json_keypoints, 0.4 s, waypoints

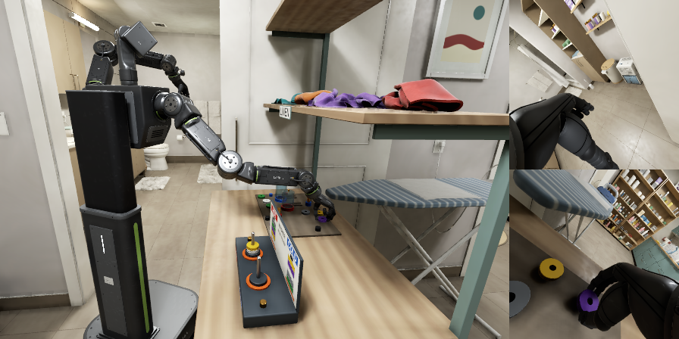R 192 -796 30, 0 0 -100, 31 -95 0, 30, tips 13 15 104, 20 58 105, 5 57 105, -8 34 52, -17 33 47. L 474 32 492, 0 0 -100, -100 0 0, 81, tips 13 10 103, 18 -89 104, 3 -90 105, -11 -90 102, -24 -88 86. Base. Camera -781 -802 493, 92 29 -27, 31 -95 2
{"right": {"points": [192.4, -796.4, 150.2, 184.4, -772.8, 30.2, 200.0, -820.1, 30.2], "thumb": [12.9, 15.0, 104.3], "index": [20.4, 57.7, 105.4], "middle": [5.3, 57.2, 105.4], "ring": [-8.4, 33.9, 52.2], "little": [-17.5, 33.0, 47.1]}, "left": {"points": [474.0, 31.4, 612.3, 423.4, 31.6, 492.5, 524.0, 31.8, 492.2], "thumb": [12.7, 10.3, 103.3], "index": [17.7, -89.0, 104.3], "middle": [3.3, -89.5, 105.2], "ring": [-10.5, -90.1, 102.1], "little": [-23.7, -87.9, 85.7]}, "base": [0.0, 0.0, 0.000]}

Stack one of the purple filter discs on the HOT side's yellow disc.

{"right": {"points": [152.6, -727.0, 192.2, 145.8, -711.2, 72.2, 158.8, -743.1, 72.2], "thumb": [14.9, 38.0, 98.9], "index": [18.3, 47.0, 102.3], "middle": [4.8, 45.7, 101.4], "ring": [-8.3, 33.9, 49.1], "little": [-17.4, 33.1, 44.2]}, "left": {"points": [473.6, 31.7, 612.5, 423.1, 31.9, 492.6, 523.7, 32.0, 492.4]}, "base": [-0.2, 0.0, 0.000]}
